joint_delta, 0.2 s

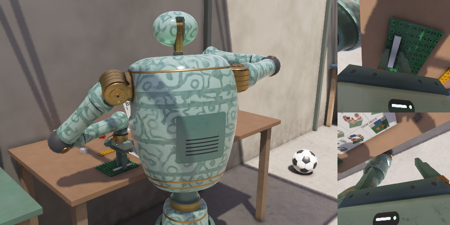R joints 100 65 -84 118 136 -119 83, 419 -296 273, -1 1 -100, 19 -98 -1, 110. L joints 31 45 -59 128 83 -120 43, 307 188 25, 0 1 -100, 91 42 0, 26. Torso joints 316. Base. Camera -1140 453 692, 91 -31 -28, -33 -95 -1

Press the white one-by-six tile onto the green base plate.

L515502497513524482521500 B500500500
